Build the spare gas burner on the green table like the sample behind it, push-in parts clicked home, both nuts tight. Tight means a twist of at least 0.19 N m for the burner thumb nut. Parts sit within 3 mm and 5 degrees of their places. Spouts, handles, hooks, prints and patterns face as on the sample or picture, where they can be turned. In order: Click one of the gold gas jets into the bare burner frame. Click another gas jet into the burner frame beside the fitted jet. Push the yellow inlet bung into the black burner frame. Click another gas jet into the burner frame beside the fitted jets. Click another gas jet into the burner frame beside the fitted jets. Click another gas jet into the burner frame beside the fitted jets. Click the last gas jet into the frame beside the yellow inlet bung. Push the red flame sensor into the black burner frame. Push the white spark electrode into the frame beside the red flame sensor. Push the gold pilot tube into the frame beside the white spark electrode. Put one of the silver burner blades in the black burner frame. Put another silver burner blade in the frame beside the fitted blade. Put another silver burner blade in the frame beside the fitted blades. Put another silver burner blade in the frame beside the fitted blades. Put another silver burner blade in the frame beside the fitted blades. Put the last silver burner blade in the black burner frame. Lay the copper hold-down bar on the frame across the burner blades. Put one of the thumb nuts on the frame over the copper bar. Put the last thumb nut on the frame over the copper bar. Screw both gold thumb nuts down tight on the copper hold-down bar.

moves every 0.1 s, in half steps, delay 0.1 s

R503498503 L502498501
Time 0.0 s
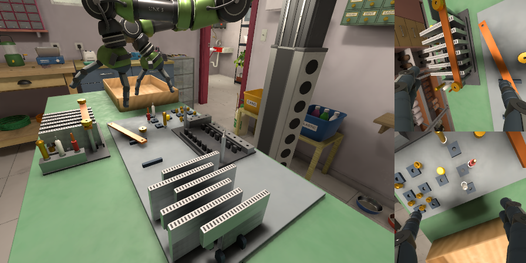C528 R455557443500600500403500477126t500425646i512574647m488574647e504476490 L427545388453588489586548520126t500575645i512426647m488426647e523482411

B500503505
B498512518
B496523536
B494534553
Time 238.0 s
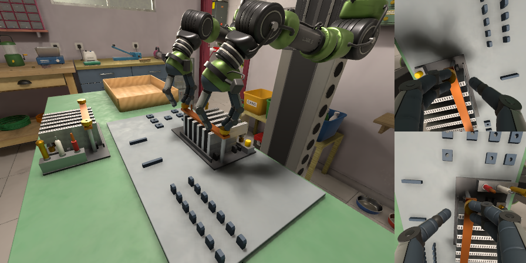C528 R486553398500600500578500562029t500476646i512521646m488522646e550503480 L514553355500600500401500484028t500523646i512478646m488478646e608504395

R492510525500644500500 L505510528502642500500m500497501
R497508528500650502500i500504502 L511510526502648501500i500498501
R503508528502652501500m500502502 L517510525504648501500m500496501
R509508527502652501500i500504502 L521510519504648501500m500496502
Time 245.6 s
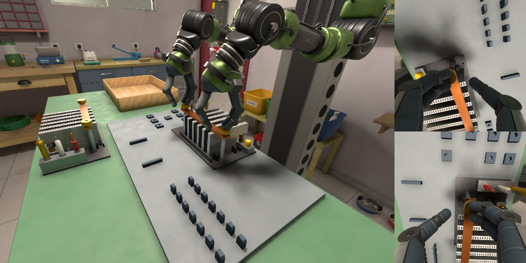C528 R486553399501600500584499554028t500476646i512521646m488522646e549503479 L514554356501600499400501493027t500523646i512479646m488479645e608504395

R492512525500642500500 L505510528502638500500
R495510528500648502500 L509510527502646501500i500498502m500497502
R501510529501650504500i500504502 L513510526502648501500m500496502
R507510527503650503500m500502502 L520510522502648501500i500498502m500496502
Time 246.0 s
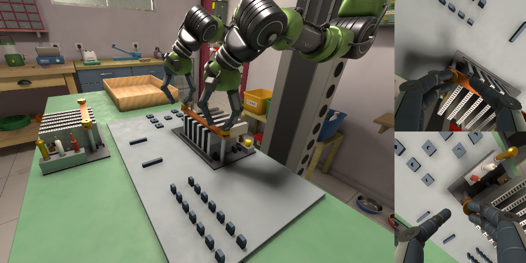C528 R485554402502600499599498486027t500476646i512520645m488521646e548502474 L515554359501600498419502559027t500523646i512479646m488480645e604504392

R513508526503648503500i500505502m500502502 L523508519504644501500i500497502m500495502
R511502520505614503500m500503502 L520502513506610500500
R505494513505564503500i500506503 L513494509506562500500
R499492502502488501500i500506502 L500492502504488501500m500495502
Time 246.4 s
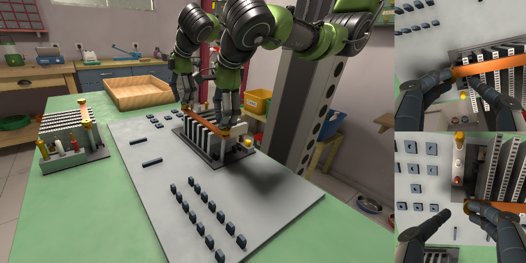C528 R487553405500600499563499422028t500476646i512521646m488522646e543499467 L517553361500600498480502598028t500523646i512478646m488479646e596502388

R492492494500424502500i500506502 L489492499502426500500
R490494486500380502500 L483494492502382500500m500497501
R491496482500360502500i500500499m500499500 L483496490500364502500i500500499m500499500
R495498479500354502500i500497499m500499499 L486496485500358502500i500501499m500502499
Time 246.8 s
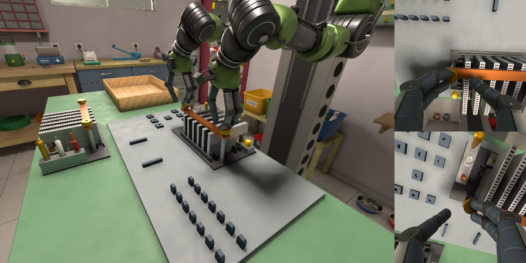C528 R486553404501600499589499454032t500476646i512526648m488524648e545501469 L516553360501600499443501582031t500523646i512476648m488474648e599503389

R498498478499354502500 L487498483500356502500
R504498476499354502500m500499499 L491498480500356502500m500503499
R507498478497358503500 L494500477499360502500
R506506484497392503500 L497506482497394503500
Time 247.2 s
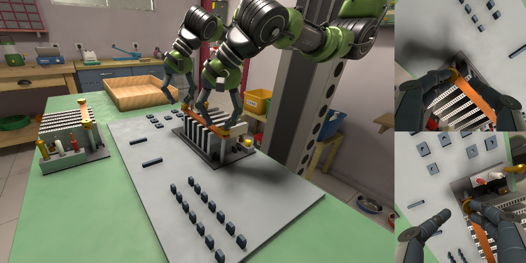C528 R486553400501600501593498537030t500476646i512523647m488523647e549503477 L514553357502600501401502512030t500523646i512477647m488477647e606504394

R504514491497442503500 L500514492497442503500
R499516504498514500500 L501516506499512502500
R495514514500576498500i500499500 L502512516500574500500
R491512521500618498500 L504512524502618500500
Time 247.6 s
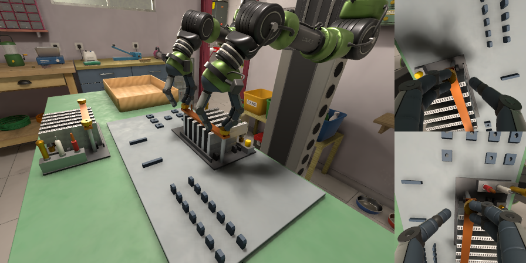C528 R486553398500600500579500561029t500476646i512522646m488522646e550503480 L514553355500600500401500485028t500523646i512478646m488479646e608504396

R492512525500640500500m500501501 L505510526502638500500m500497501
R496510526500648502500 L509510527502644501500
R501510529500650502500i500504502 L513510526502646501500i500498502m500496502
R507510527503652503500m500502502 L518510522502648501500m500495502
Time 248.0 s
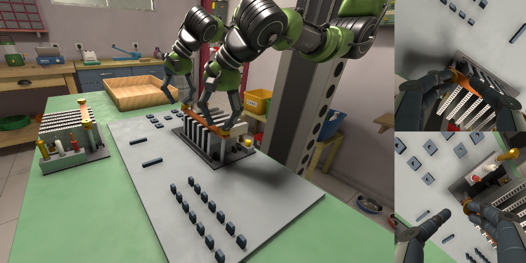C528 R485554402502600499599498489027t500476646i512520645m488521646e548502475 L515554359501600499418502557027t500523646i512478645m488480645e604504392

R511510526503650503500i500505502 L523510519504646501500
R511510520505618503500m500503502 L520508513504614501500i500498502m500494502
R506510515505570503500i500506502 L513508509506570500500
R502510508m500503502 Lm500494502
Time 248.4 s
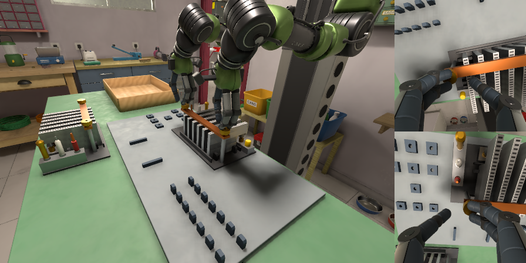C528 R487554405500600498563499423028t500476646i512520646m488522646e543499467 L518554361500600498479502598028t500523646i512478646m488479646e597502388

R500510506502510501500i500506502m500503502 L503510505504510499500i500498502m500494502
Ri500506503
Ri500507503 L503510503
R501508504m500503502 L503508503m500494502
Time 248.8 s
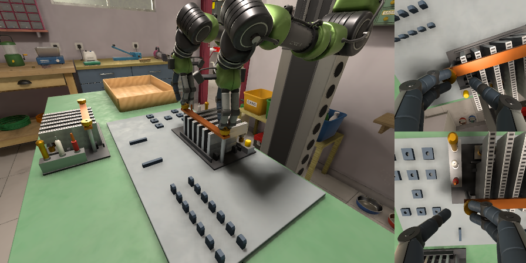C528 R487553406500600498558499419029t500476646i512521646m488523646e542499466 L518553361500600498485502599029t500523646i512477647m488478646e595501387

R500500502 L502500501
R500494500502488501500i500507502m500502502 L500494502504488499500m500494502
R494494493502446501500 L493494498504446499500
R490496486500400502500 L486494493502402501500
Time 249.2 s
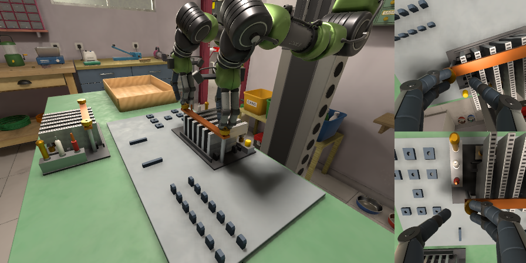C528 R487553406501600499561499421031t500476646i512525648m488524648e542499466 L518553361500600499482501598030t500523646i512477648m488475648e595501387

R491496482500368502500m500501500 L483496490500372502500m500498500
R495496481500356502500i500501500 L485496489500360502500i500501499m500501499
R499496480499354504500i500497499m500499499 L488496485500358502500m500504499
R501498479499354502500i500495499 L489498482500356502500m500504499
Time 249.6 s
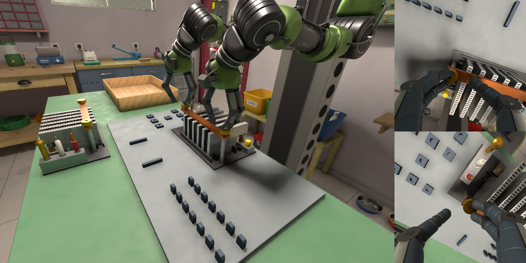C528 R486553402502600500598498482033t500476646i512528648m488525648e546502472 L515553359502600500422501562031t500523646i512477648m488473648e602503391

R505500478499354502500i500495499m500498499 L492498477499356502500
R505502478497368503500i500497499m500499499 L495502479499370502500
R504510484497412503500i500498499 L498508486497412503500
R501514496496470501500 L500516498499470502500
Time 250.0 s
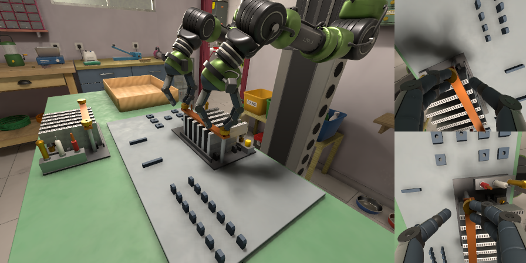C528 R486553398501600501580499559030t500476646i512523647m488523647e549503479 L514553355501600501401501487029t500523646i512477647m488477647e607504395

R498514509498540500500 L502514510498540500500
R494514518500594500500 L503512520500594500500m500501500
R491512523500630500500 L504512524500626500500
R494510526500644500500 L505510526502640501500
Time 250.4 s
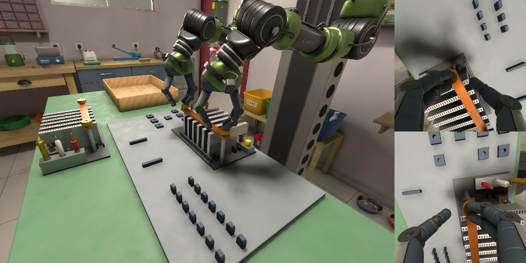C528 R486554399501600500591499541027t500476646i512520645m488521645e549503479 L514554356501600499400501508027t500523646i512479646m488479646e607504395

R497510528500650502500i500504502m500503502 L511510526502646501500
R503510528500650502500 L514510523502648501500i500498501m500497501
R509510527502652501500i500505503 L520510520504648501500
R512508524503640503500i500506503m500504503 L523508517504638501500m500496502
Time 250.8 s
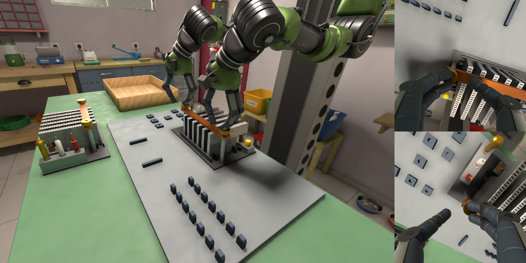C528 R486554404501600498587498450027t500476646i512519645m488520645e545501470 L516554360501600497446503584027t500523646i512478646m488479645e600503390

R511498518505598503500i500507503 L518498512506598500500
R504492509505542503500m500505503 L508492508504542501500i500498502
R496492499502468501500i500507503m500505502 L496492501504468499500m500496502
R491494490500410502500i500506502 L486492495502410500500i500499501
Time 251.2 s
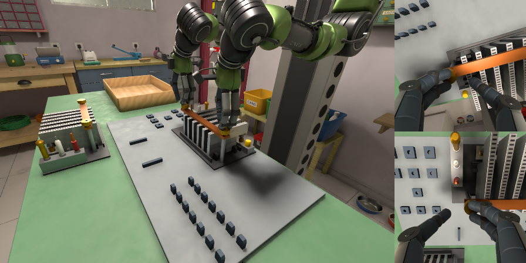C528 R487553406500600499561499421030t500476646i512523647m488523647e543499466 L518553361500600499482501598029t500523646i512477647m488477647e596502388

R492496484500372502500 L483494492502374501500
R493498481500358502500i500502500m500499499 L485496489500360502500i500501499m500500499
R496498478500354502500i500500499m500497499 L486496485500358502500m500502499
R498498478499354502500i500497499 L489498480499356502500
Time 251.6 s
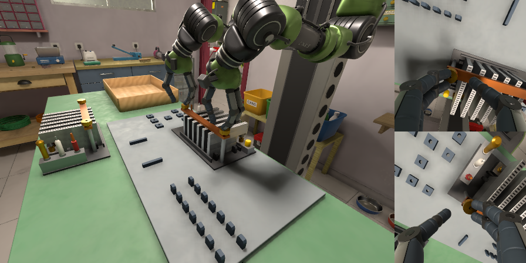C528 R486553402501600500598499480033t500476646i512527649m488525648e546502472 L515553359501600500423501563030t500523646i512477647m488476647e602503391

R504498476499354502500i500496498m500498499 L492498477499356502500
R507500478497364503500 L496502478499368502500
R507508486497406503500 L497508486499408502500
R503514495496462501500i500499500 L499516496499462502500
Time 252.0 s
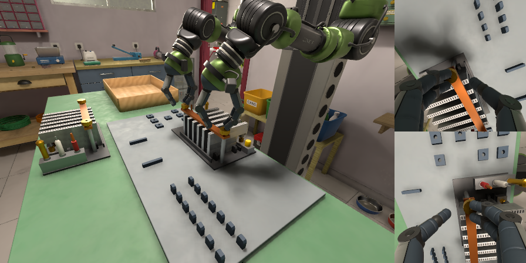C528 R486553398501600501581499558030t500476646i512523647m488522647e549503479 L514553355501600501401501488029t500523646i512477647m488477647e608504395

R498514509498534500500 L500514508498532500500
R494512518500590500500 L503512518500588500500
R491512523500626500500m500501501 L504512524500626500500
R492512525500642500500m500502501 L506510525502640501500
